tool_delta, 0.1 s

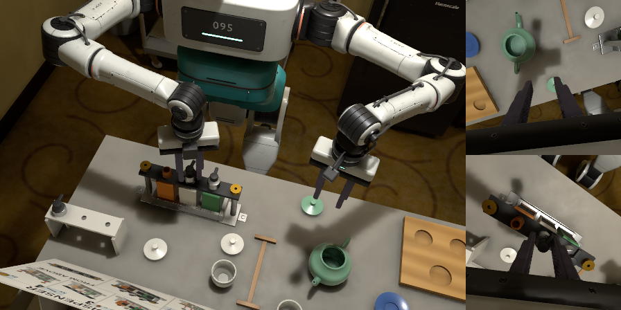R -54 967 645, 0 100 0, 99 0 15, 31. L 266 928 566, 0 100 0, -90 0 43, 42. Base. Camera 1110, 4 81 59, 100 -5 0

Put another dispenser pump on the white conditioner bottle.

R500500501500500556469 L500500500 B500500500
